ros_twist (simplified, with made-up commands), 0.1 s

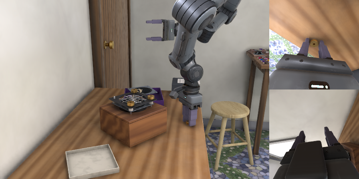R 505 -99 345, 95 33 0, 0 0 -100, 70. L 276 173 17, 0 0 -100, 60 -80 0, 35. Base. Camera 219 1211 508, 25 -91 -33, -97 -26 -2

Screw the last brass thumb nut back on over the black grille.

right_twist: {linear: {x: 0.000, y: 0.000, z: 0.000}, angular: {x: 0.00, y: 0.00, z: 0.00}}
right_gripper: {position: 0.070}
left_twist: {linear: {x: -0.002, y: -0.001, z: -0.005}, angular: {x: 0.00, y: 0.00, z: 0.00}}
left_gripper: {position: 0.000}
cmd_vel: {linear: {x: 0.000, y: 0.000}, angular: {z: 0.00}}
